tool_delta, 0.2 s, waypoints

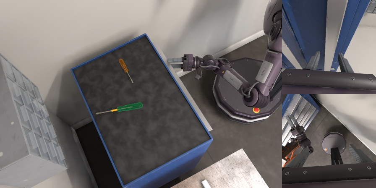R 222 930 929, 0 100 0, 31 0 95, 110. L 36 1243 716, -100 0 2, 0 -100 0, 49. Camera 2159, -9 91 40, 100 10 0

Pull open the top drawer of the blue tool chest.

R500500499500500500500 L501500512500500500500
